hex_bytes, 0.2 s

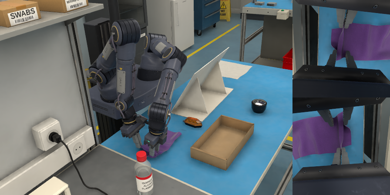R -104 844 1138, 19 98 -8, -60 5 -80, 3. L -34 845 1087, -14 98 17, 60 -5 80, 27. Base. Camera 880, -4 47 88, 100 8 0

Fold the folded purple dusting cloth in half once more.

800800800800800800FFF800800800800800800BA5800800800
